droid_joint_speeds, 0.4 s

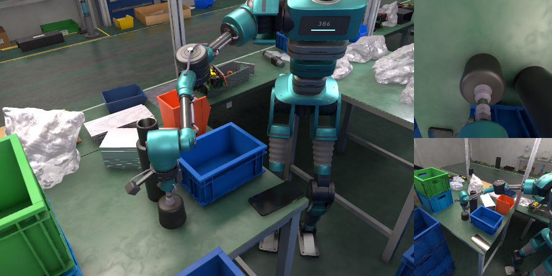R joints 91 41 -88 54 84 -74 -139, 559 -389 826, 2 -1 -100, -46 -89 0, 0. Torso joints 449. Camera 1118 -160 1447, -80 -17 -58, -17 98 -5

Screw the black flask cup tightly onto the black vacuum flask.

[0.11, 0.09, -0.08, 0.16, 0.05, -0.05, 0.08, 1.00, -0.002]
